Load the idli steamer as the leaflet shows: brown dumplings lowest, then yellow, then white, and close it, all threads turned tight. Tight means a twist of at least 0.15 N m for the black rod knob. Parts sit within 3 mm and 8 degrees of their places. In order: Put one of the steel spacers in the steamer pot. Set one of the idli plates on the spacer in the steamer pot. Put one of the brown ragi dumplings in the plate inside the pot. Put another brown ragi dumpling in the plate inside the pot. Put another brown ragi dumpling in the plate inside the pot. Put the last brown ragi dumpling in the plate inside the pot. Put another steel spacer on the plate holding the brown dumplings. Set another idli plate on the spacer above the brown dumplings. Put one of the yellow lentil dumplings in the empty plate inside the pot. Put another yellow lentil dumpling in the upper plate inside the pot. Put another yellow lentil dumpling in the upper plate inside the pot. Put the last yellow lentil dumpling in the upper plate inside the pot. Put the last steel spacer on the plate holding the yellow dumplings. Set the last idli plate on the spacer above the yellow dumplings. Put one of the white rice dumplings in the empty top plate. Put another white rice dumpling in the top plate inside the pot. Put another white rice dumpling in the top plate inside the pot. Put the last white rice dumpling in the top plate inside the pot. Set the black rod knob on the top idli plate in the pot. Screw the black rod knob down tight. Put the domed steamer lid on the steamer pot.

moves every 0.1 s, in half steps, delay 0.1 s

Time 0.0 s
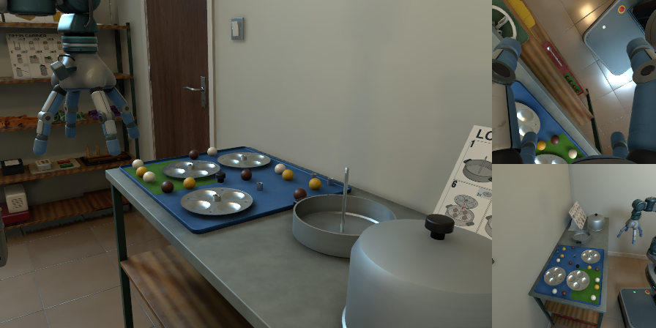C517 R424544438500600500429500570160t500407658i593500658m500593658r407500658e359488413

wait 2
Re497500488
hold
Re495500482
hold
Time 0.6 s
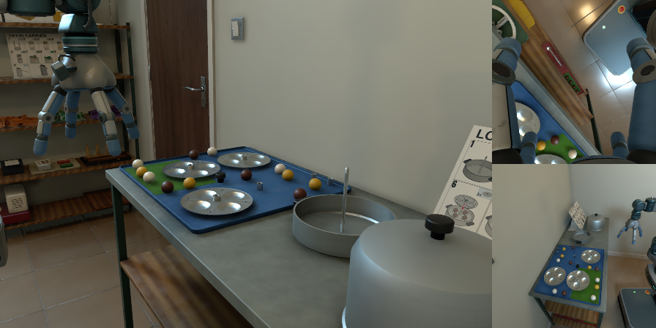C517 R424544438500600500429500570160t500407658i593500658m500593658r407500658e359488411

Re497500484
R500492500t500511500i490500500m500490500r510500500
R498484500t500512500i488500500m500488500r512500500
R498482500t500511500i489500500m500489500r511500500
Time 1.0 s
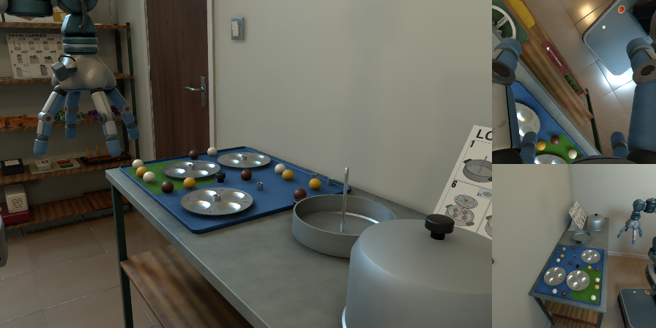C517 R424544438500600500429500570160t500409658i592500658m500592658r408500658e359488408

R500488502t500510499i490500499m500490499r510500499e498502506
Rt500511500i489500500m500489500r511500500e499502508
Rt500511500i489500500m500489500r511500500
Rt500512500i489500500m500489500r511500500
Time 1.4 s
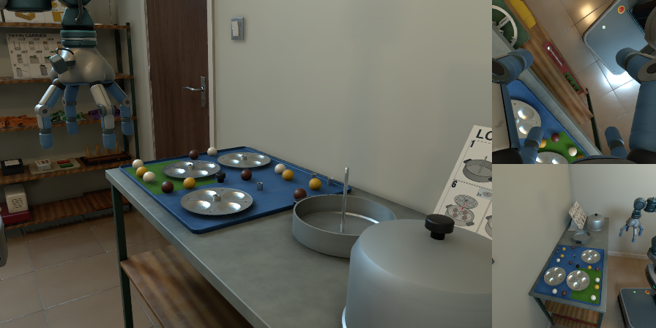C517 R424541438500600500429500570133t500425658i577500658m500577658r423500658e358488409

R500500498t500511500i489500500m500489500r511500500
Rt500511500i489500500m500489500r511500500
Rt500512500i489500500m500489500r511500500
Rt500512500i489500500m500489500r511500500
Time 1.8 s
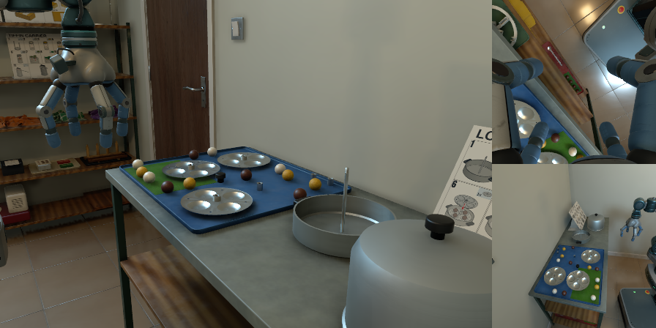C517 R424541438500600500429500570107t500439658i564500658m500564658r436500658e358488409

R500492500t500512500i489500500m500489500r511500500e500492500
R500476500t500512500i488500500m500488500r512500500e500478500
R500460500t500512500i488500500m500488500r512500500e500464500
R500450500t500513500i487500500m500487500r513500500e500458502
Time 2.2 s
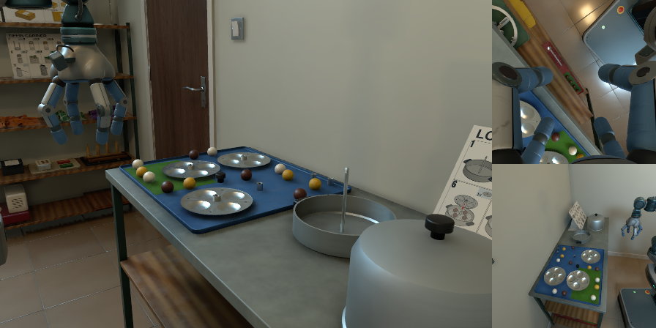C517 R424539438500600500429500570079t500453658i552500658m500552658r448500658e358486409

R500448500t500513500i487500500m500487500r513500500e502456502
R500454500t500513500i487500500m500487500r513500500e500456500
R500462500t500506500i487500500m500487500r513500500e500456498
R500476500t500506500i488500500m500488500r512500500e498462498
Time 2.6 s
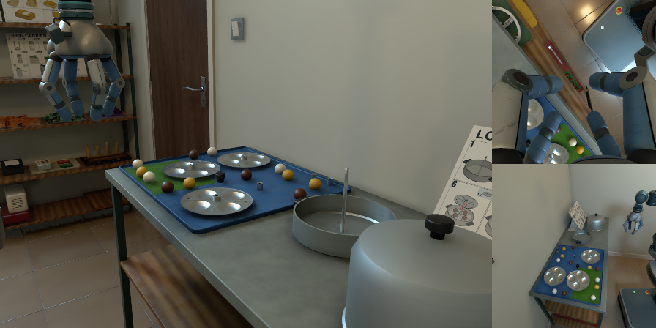C517 R424529438500600500429500570049t500469658i537500658m500537658r463500658e359477409

Rt500508497i489500496m500489496r511500496
Rt500503499i496500499m500496499r504500499
Rr501500500
Rt500498501
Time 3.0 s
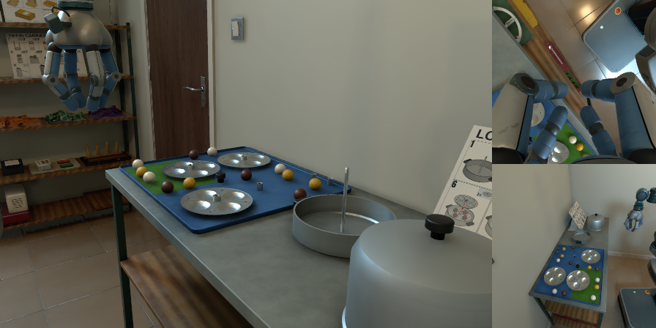C517 R424526438500600500429500570028t500477656i524500656m500524656r476500656e358472409

Ri500500501m500500501
hold
B500500495
B500500485
B499500473
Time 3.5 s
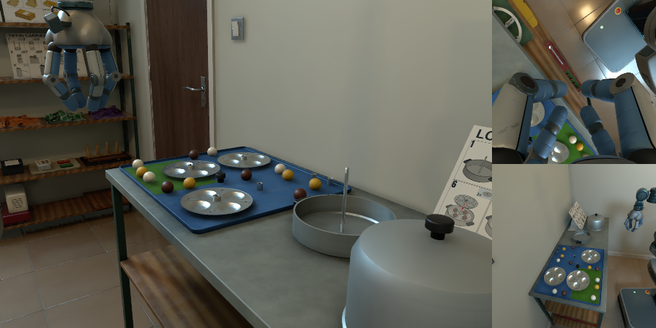C517 R424526437500600500429500570031t500475657i525500657m500525657r474500657e358472409

B499500462
B499500452
R500500498 B499500443
B499500436
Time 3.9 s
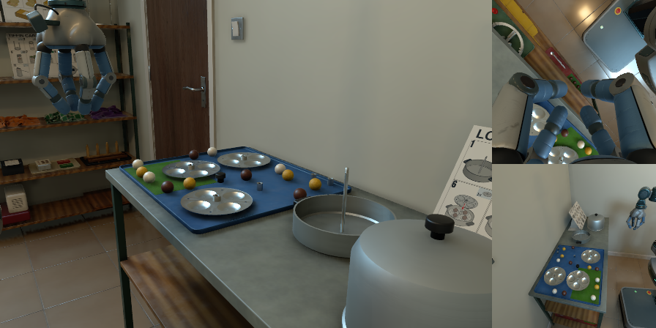C517 R424526427500600500437500578031t500475657i525500657m500525657r474500657e356472405

B499500431
B499500426
B499500423
B498500421
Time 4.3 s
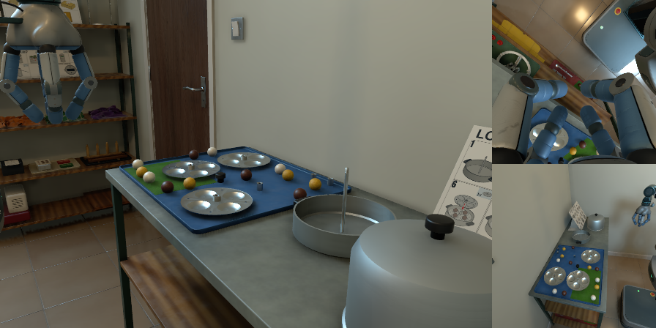C517 R421526406500600500454500589031t500475657i525500657m500525657r474500657e350472400

B498500422
B499500424
B499500428
B498500434
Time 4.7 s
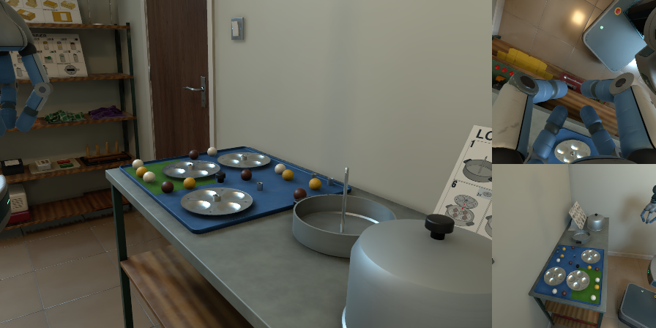C517 R412526384500600500477500597031t500475657i525500657m500525657r474500657e342472395

B499500441
B499500450
B499500459
B499500470
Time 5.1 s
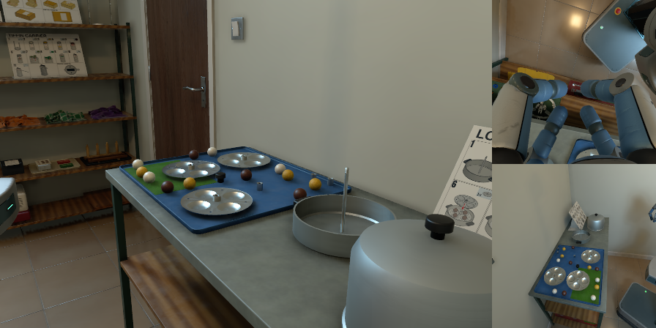C517 R403526369500600500495500600031t500475657i525500657m500525657r475500657e335472392

R500500502 B500500481
R502500502 B500500492
B505500505
B513500518
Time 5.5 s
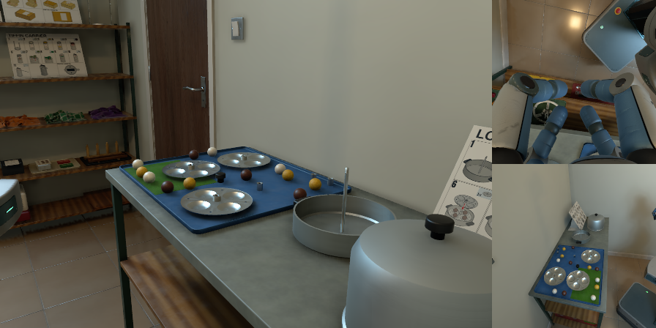C517 R399526365500600500501500600031t500475657i525500657m500525657r475500657e333472392

B523501533
R506500502 B533501545
R504500504 B541502555
B548503563
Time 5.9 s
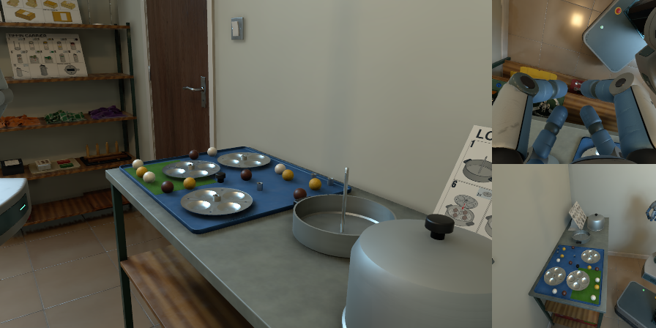C517 R413526372500600500493500600031t500475657i525500657m500525657r475500657e345472393

B553504570
R502500502 B556504572
B557504573
B556504571
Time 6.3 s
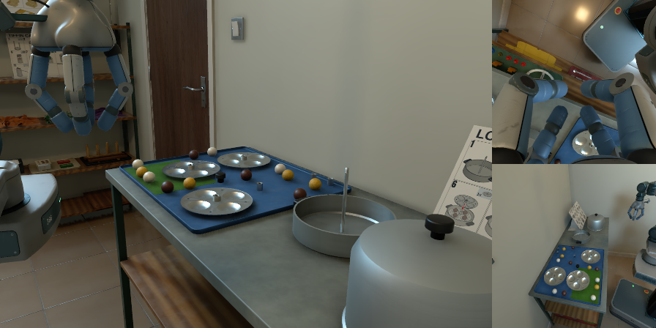C517 R446526393500600500472500596031t500475657i525500657m500525657r475500657e375472400

B553504568
B548503561
B542502552
B534502543
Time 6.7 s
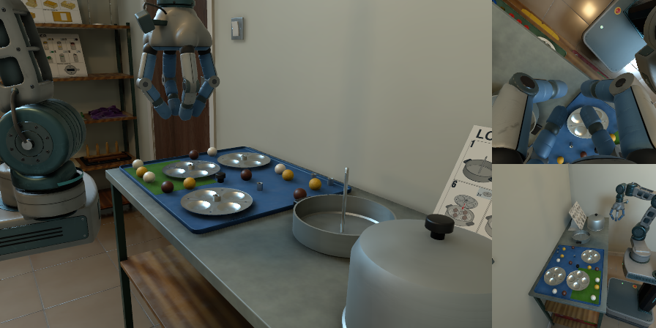C517 R474526422500600500452500588031t500475657i525500657m500525657r475500657e403472413

B525501533
B515501518
R498498496
hold
